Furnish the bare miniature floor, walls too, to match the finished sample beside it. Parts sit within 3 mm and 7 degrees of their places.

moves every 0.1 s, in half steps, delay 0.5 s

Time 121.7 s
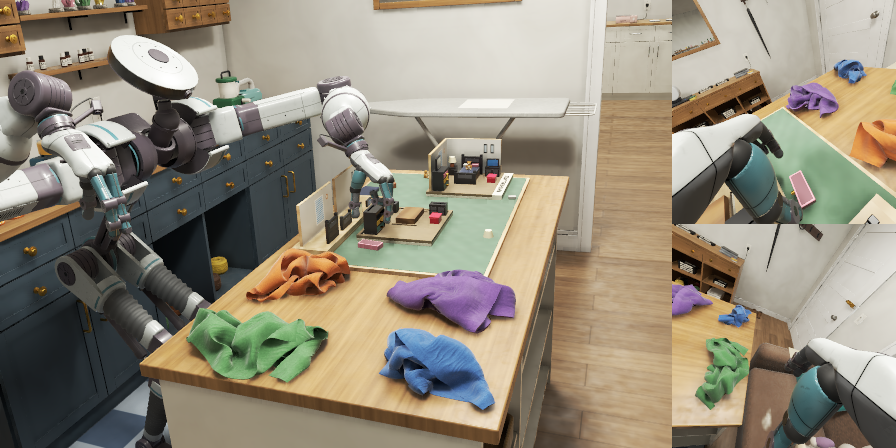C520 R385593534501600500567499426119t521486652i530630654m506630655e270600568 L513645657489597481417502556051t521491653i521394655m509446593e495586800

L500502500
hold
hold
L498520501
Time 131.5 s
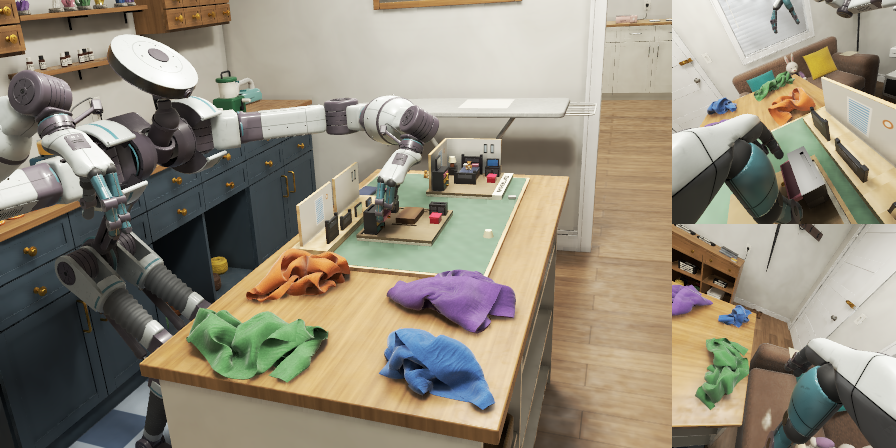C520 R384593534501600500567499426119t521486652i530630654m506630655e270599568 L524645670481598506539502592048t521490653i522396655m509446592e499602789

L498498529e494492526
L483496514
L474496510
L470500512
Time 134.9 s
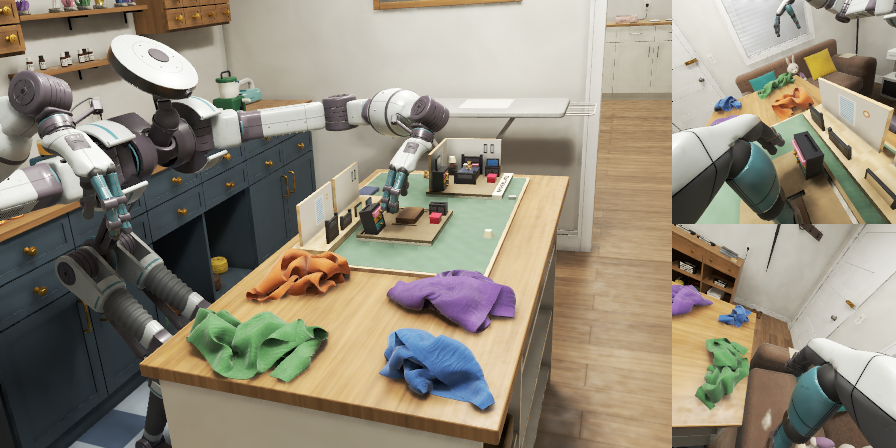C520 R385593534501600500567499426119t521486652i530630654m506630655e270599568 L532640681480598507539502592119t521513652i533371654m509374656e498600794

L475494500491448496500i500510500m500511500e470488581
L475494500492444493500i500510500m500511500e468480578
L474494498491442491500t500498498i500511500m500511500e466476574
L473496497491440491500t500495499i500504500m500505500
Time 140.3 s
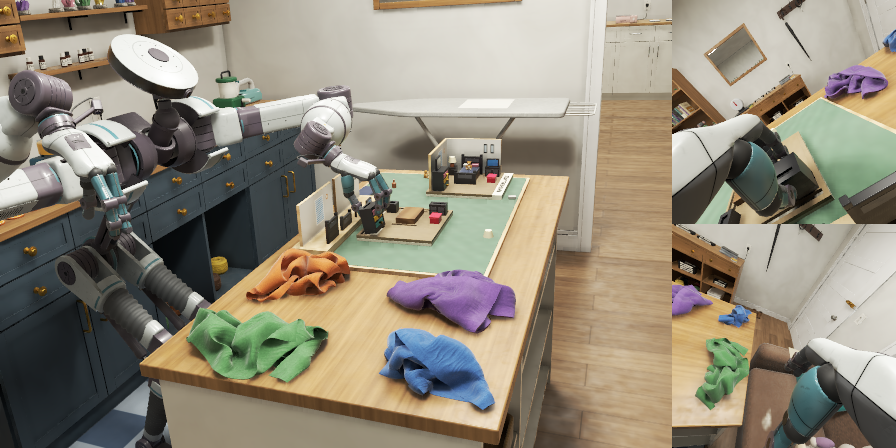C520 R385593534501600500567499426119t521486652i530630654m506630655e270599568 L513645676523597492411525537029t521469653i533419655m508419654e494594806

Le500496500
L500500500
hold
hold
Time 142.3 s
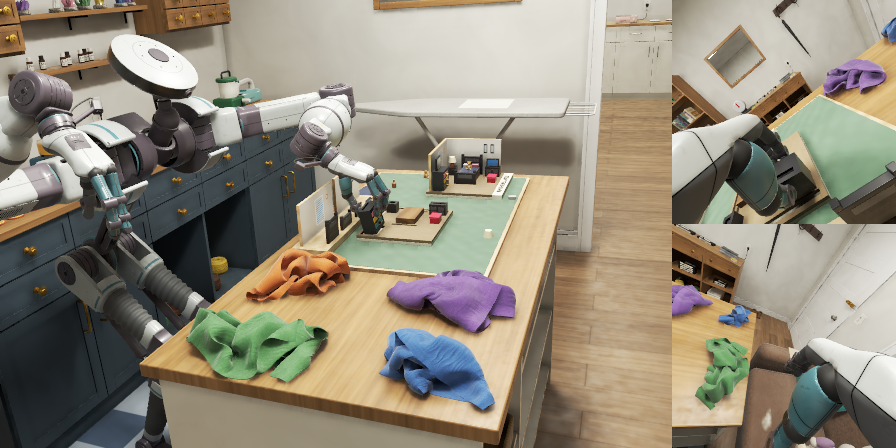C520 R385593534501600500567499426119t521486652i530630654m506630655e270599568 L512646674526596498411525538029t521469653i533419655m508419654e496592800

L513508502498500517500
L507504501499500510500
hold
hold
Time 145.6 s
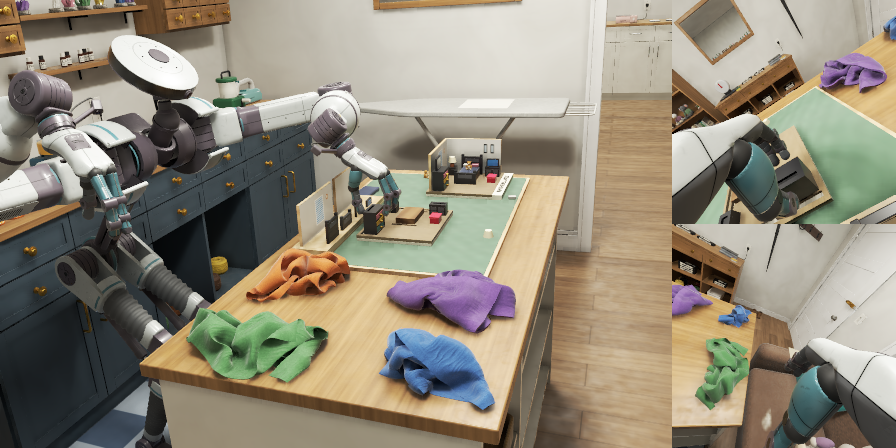C520 R385593534501600500567499426119t521486652i530630654m506630655e270600568 L515642674505600498407506537054t521479653i534405655m509405654e495590802

hold
Lt500504501i499495501m500505498
Lt500514502i495484502m498524485
Lt501521501i493477500m498534465
Lt501529498i493473497m500533449
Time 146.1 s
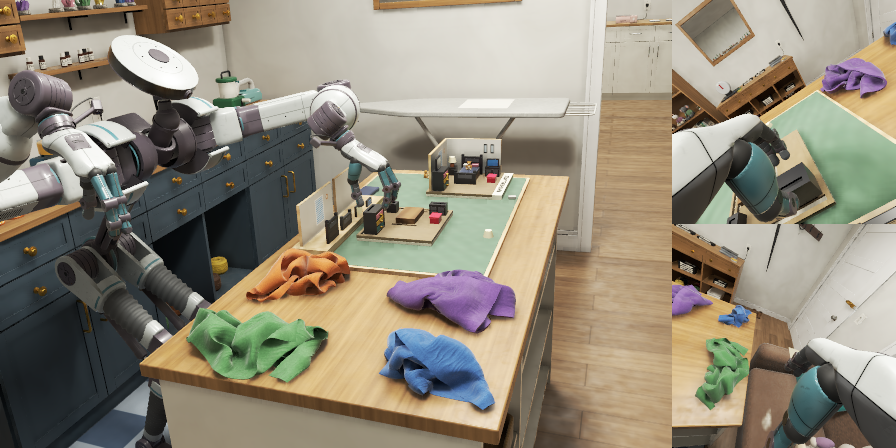C520 R385593534501600500567499426119t521486652i530630654m506630655e270600568 L515639674505600498407506537054t521479653i534405655m509405654e495589802

Li493482496m501517456
Lt500514497i497490497m501506479
Li496496499m501502492
Lm500500496
hold
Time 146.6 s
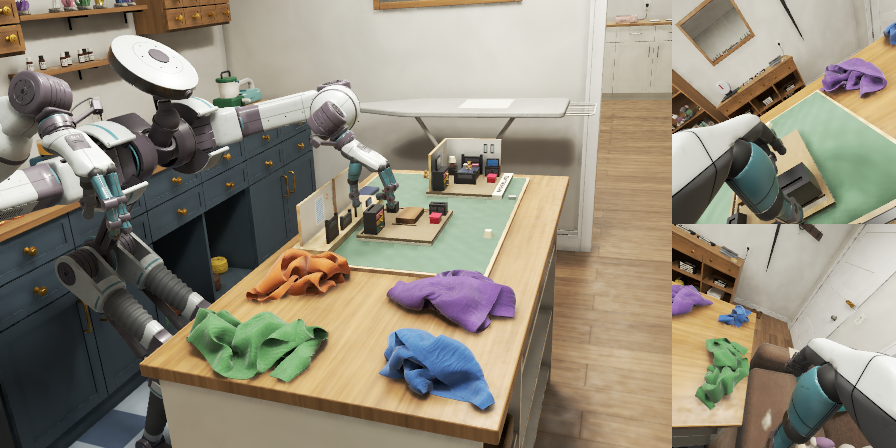C520 R385593534501600500567499426119t521486652i530630654m506630655e270600568 L515639674505600498407506537065t521496655i528386656m508435629e495589802

hold
hold
hold
hold
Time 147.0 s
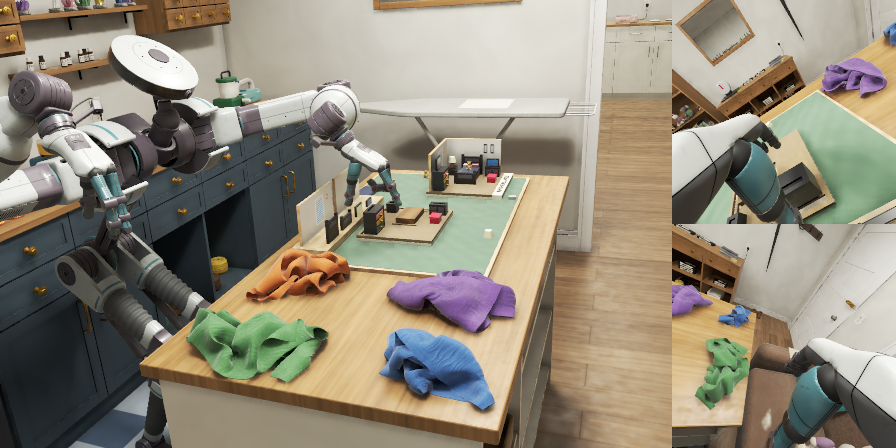C520 R385593534501600500567499426119t521486652i530630654m506630655e270600568 L515639674505600498407506537085t521514652i523371653m508446597e495589802

hold
L497496502500512500500t500494502i500508502
L491494505502526499500t500490502i500511502e490496524
L486494508503542498500t500487501i500513501e485496543
L484496509503556496500t500488500i500512500
L482500508503564496500t500490499i500511500
L483502510503568496500t500491500i500510500
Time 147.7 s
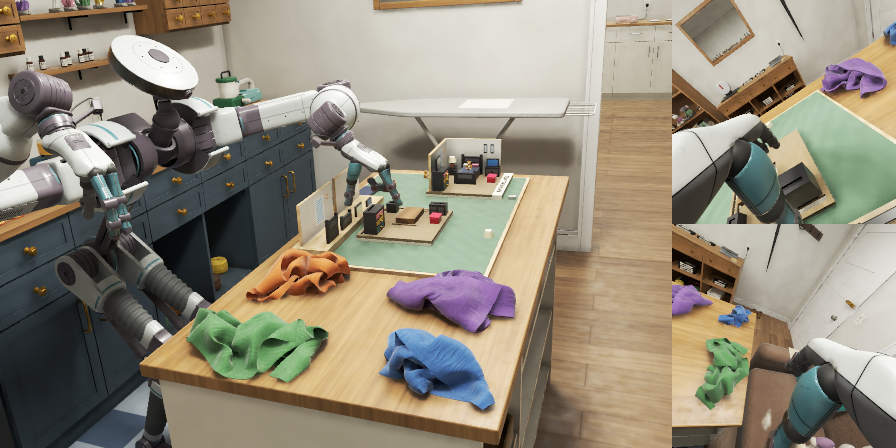C520 R385593534501600500567499426119t521486652i530630654m506630655e270600568 L515639674505600498408506538086t521514652i521370653m508445593e495589802

L484502509503570496500t500490500i500511500e481512545
L486500508501570497500t500489500i500511500e483508539
L486500508500570496500t500489500i500511500e487508526
L486500508500570496500t500489500i501511500
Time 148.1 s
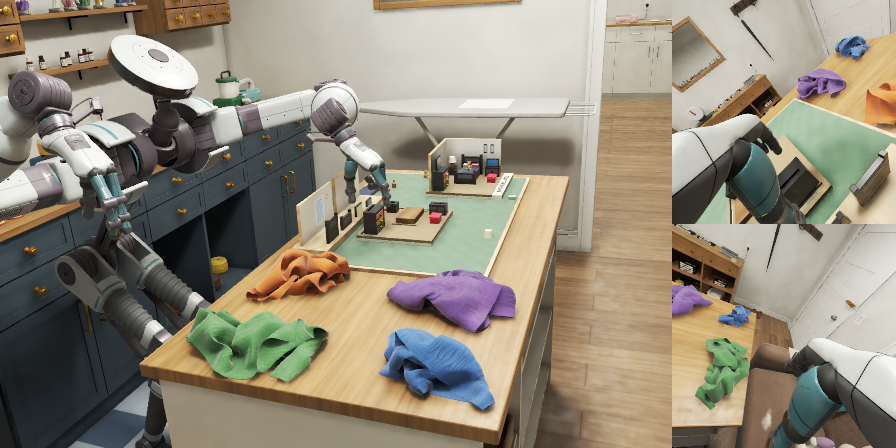C520 R384593534501600500567499426119t521486652i530630654m506630655e270599568 L512638676507600499425506566063t522499653i521387654m508445593e492589809

L486502508500570496500t500490500i501511500
L488504507498570497500t500491500i501511500
L490500506498572497500t500491500i501511500
L488502507498572497500t500491500i501510500e512524480
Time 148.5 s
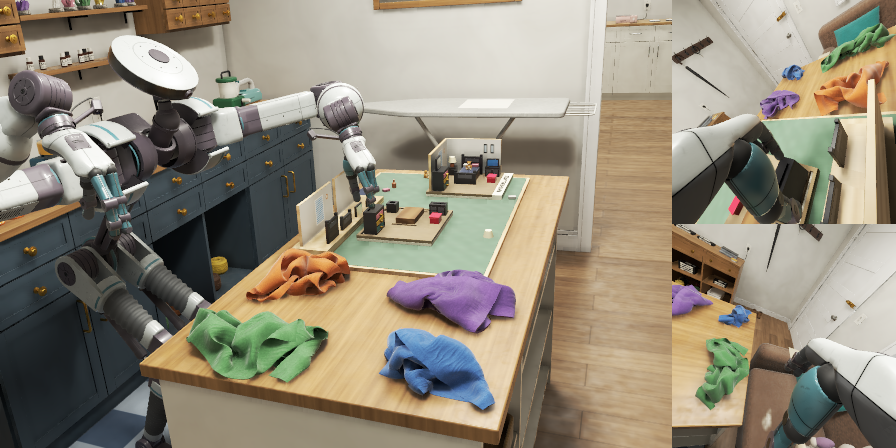C520 R385593534501600500567499426119t521486652i530630654m506630655e271600568 L509638677510599497467506594044t522487653i521401654m508445593e488592818

L486500508498570497500t500490500i500504500e515520473
L487500510498570497500t500494500e517520468
L489500509496570497500t500496499i500505499m500500499e519522460
L490500506496572497500t500501500i500501500m501500500e521518452
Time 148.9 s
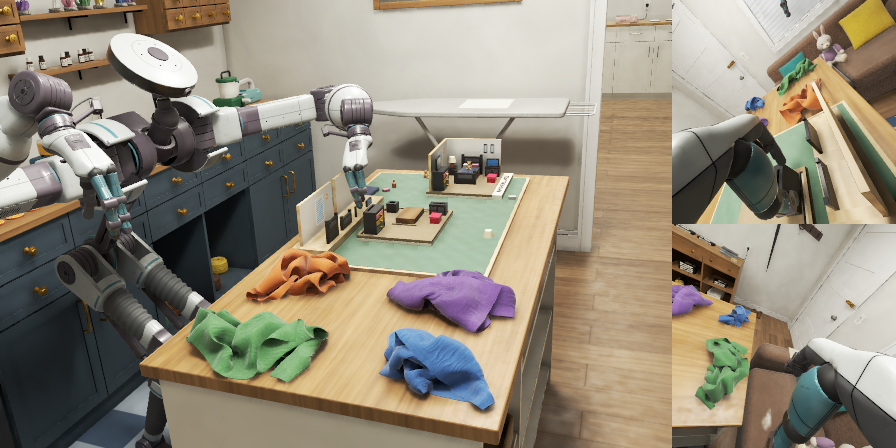C520 R385593534501600500567499426119t521486652i530630654m506630655e270599569 L506639679512599491517507598025t521475653i523414655m508445593e487595820

L488504507497572499500t500498500i500501500e524516443
L488500507497570499500t500496499i500503499m500500499e523512442
L488500507497570499500t501486497i502512497m500500496e522510440
L488502507497570499500t500499500i500499500m499500500e521508438
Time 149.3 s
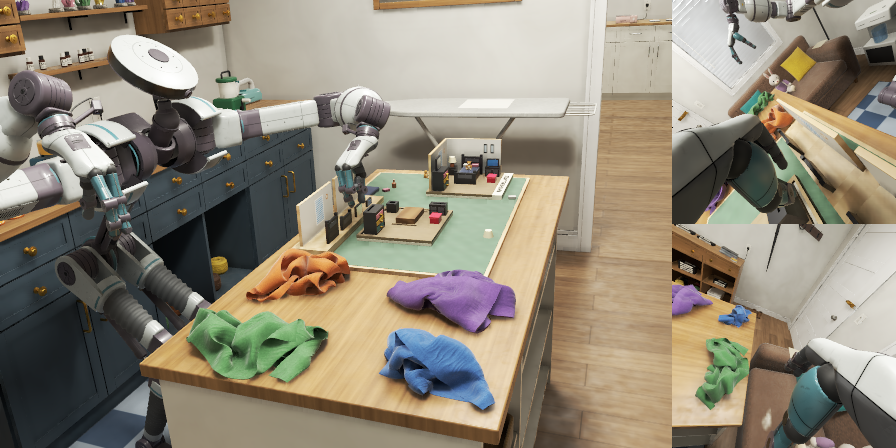C520 R385593534501600500567499426119t521486652i530630654m506630655e270599568 L503638680509598484563507577013t521466653i523420655m508445593e490600815

L486504508496568500500t500497500i500501500m500501500e519508439
L485504506496562500500t501492498i501506498m500500498e515508444
L489504504497552499500t500502501i500498501m500500501e512504452
L491506505500542500500t499505502i499494502e510500460
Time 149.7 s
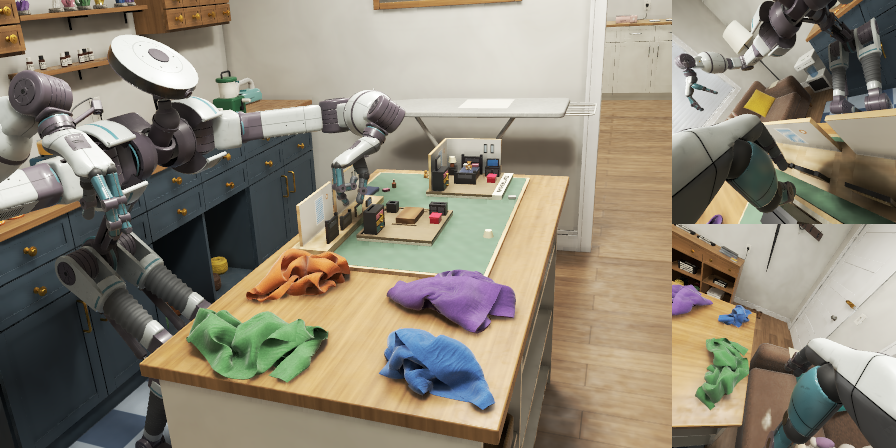C520 R385593534501600500567499426119t521486652i530630654m506630655e270599568 L501639682501597477593508536008t522463653i524424654m509445592e494604806

L493508504501528502500t499508502
L496504500500514500500
L498506501502506499500
hold
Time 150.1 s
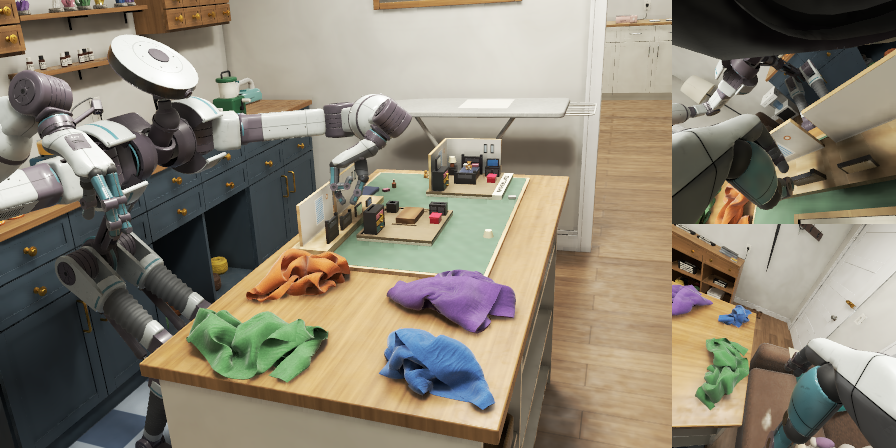C520 R385593534501600500567499426119t521486652i530630654m506630655e270599568 L498639683490596475599507490000t522455651i525430652m509446590e497606795

L500502500
hold
hold
L501532502
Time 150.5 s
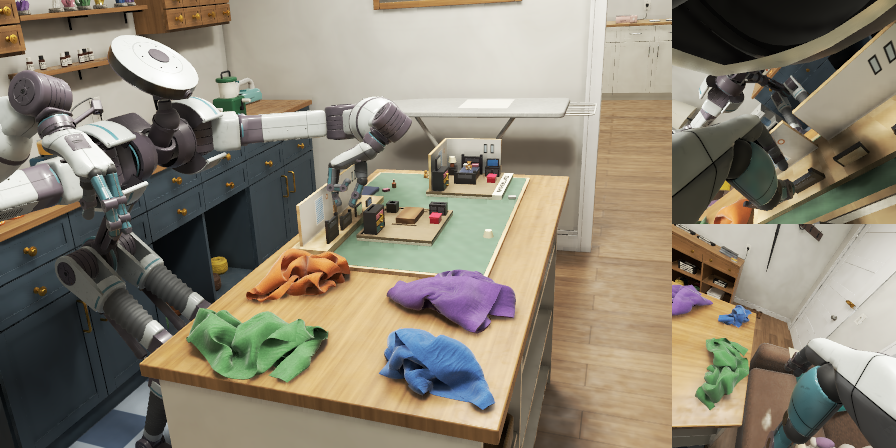C520 R385593534501600500567499426119t521486652i530630654m506630655e270600568 L496641683486596476596507473007t521462653i524422655m508446593e499606789

L501560502502500499500
L501556502
L500526500e499506498
L498508501e500496500
L498502501
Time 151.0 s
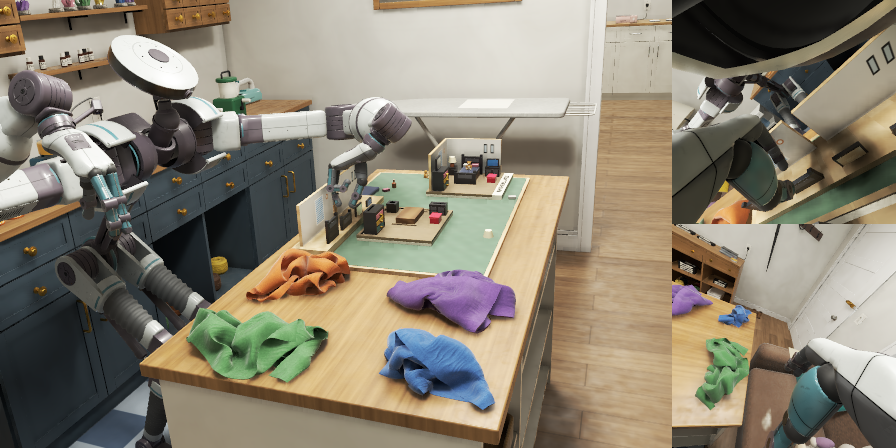C520 R385593534501600500567499426119t521486652i530630654m506630655e270600568 L496641683486596477596508473008t521462653i524422655m508446593e499607789

hold
L502500499
hold
hold
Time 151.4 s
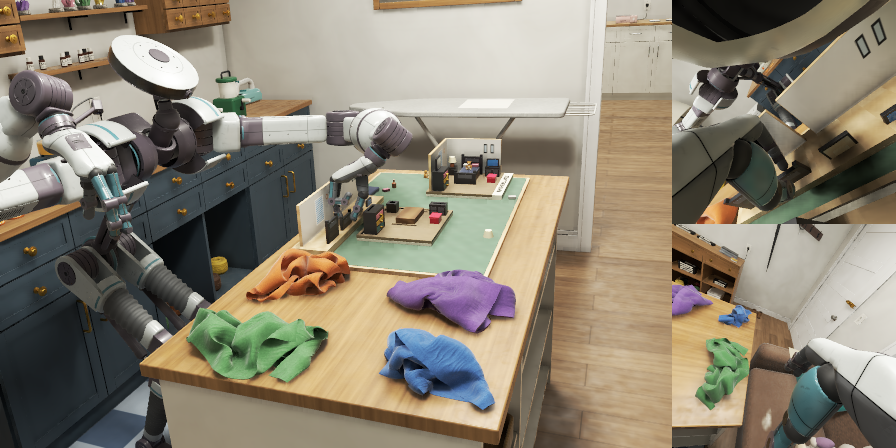C520 R385593534501600500567499426119t521486652i530630654m506630655e270599568 L496651684486597478596508473008t521462653i524422655m508446593e499611789

Lt500499500i500502500
Lt500495500i501505500
hold
Lt500496500i501505500
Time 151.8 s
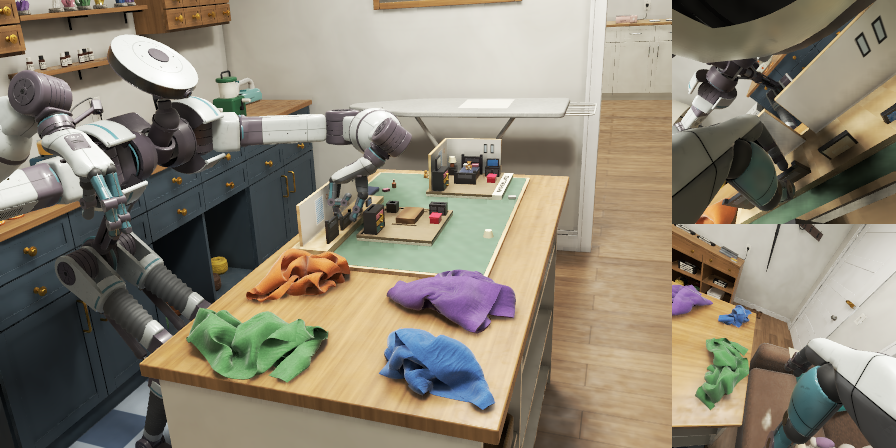C520 R385593534501600500567499426119t521486652i530630654m506630655e270599568 L496651684486597478596507473008t521462653i524422655m508446593e498611789

Lt500496500i500505500
Li500505500
Lt499496500i500505500
Lt500497499i501504499
Lt501488496i502512495m500500497
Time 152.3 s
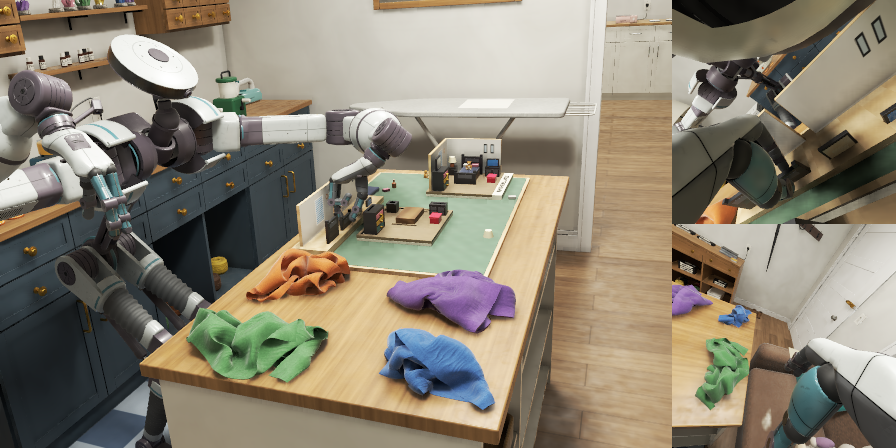C520 R385593534501600500567499426119t521486652i530630654m506630655e270599568 L496651684486597478596507473002t522458653i524426655m508446593e498611789

Lt503480492i504520491m500501496
L500496500t503478491i504522490
L500478500t502479492i504522491m500500496
L500456500500498500500m500500496
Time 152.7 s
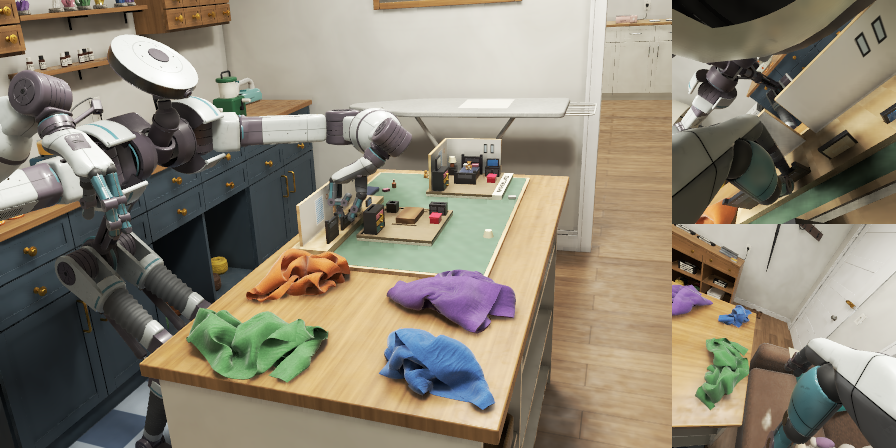C520 R385593534501600500567499426119t521486652i530630654m506630655e270599568 L496651684486597478596507473000t521456653i524430656m508446593e498611789

L504440500503486501500m500500496e499472507
L507434501504468503500m500500496e497468523
L509444500502446503500e490474547
L511460499503430505500t505480493m500500496e482484567
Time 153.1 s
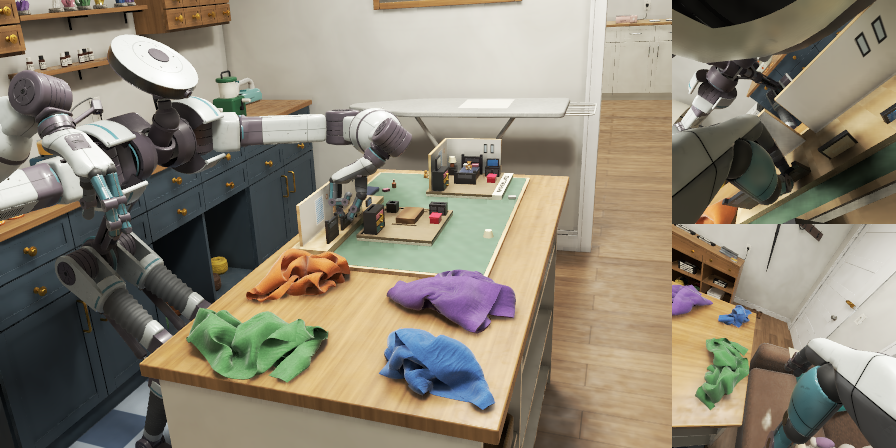C520 R385593534501600500567499426119t521486652i530630654m506630655e270599568 L496651684486597478596507473000t522453652i525431655m508446589e498611789

L513468499501422506500e477488577
L513474499499422507500m500499497e472490582
L515480498498422508500e469490584
L519484497497422506500e467490580
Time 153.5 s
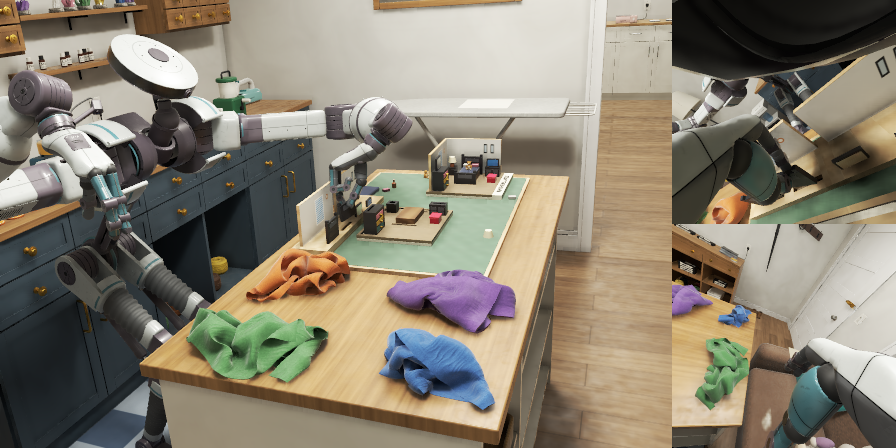C520 R385593534501600500567499426119t521486652i530630654m506630655e270599568 L497640684488597478598508484000t520453652i529432655m508446584e498606791

L521486497497420506500t506480492i500522490m500499499e465486577
L521488497495420507500
L519494497494422506500
L518494495493422504500
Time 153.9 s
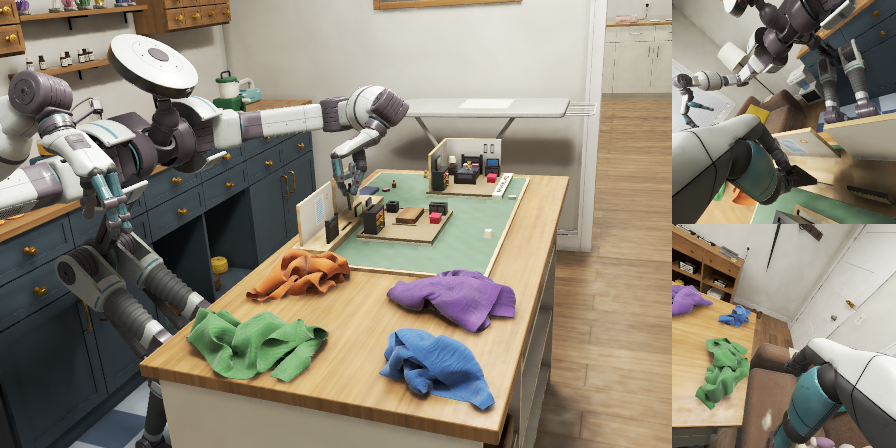C520 R385593534501600500567499426119t521486652i530630654m506630655e270599569 L500632683497597476593512536000t521453652i529432655m508446580e494602805

L518496495493426504500t507479493e472476545
L516498496492432502500e476474536
L516500496492434502500e483480523
L516500496493436499500e491484512
